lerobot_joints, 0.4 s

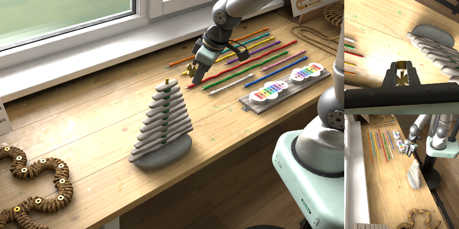R joints 46 5 -3 133 4 28 -12, 302 -289 971, 18 -16 -97, 65 76 -1, 20. Torso joints 503. Base. Camera 662 573 1617, -24 -72 -65, -96 26 7
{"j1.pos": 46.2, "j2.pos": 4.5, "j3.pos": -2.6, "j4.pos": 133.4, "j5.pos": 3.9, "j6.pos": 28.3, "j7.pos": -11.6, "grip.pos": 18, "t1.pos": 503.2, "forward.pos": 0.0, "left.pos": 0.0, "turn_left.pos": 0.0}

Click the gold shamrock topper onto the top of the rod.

{"j1.pos": 44.6, "j2.pos": -6.6, "j3.pos": 4.5, "j4.pos": 138.2, "j5.pos": -11.9, "j6.pos": 19.1, "j7.pos": 18.9, "grip.pos": 9, "t1.pos": 503.1, "forward.pos": 0.2, "left.pos": 0.1, "turn_left.pos": 0.0}
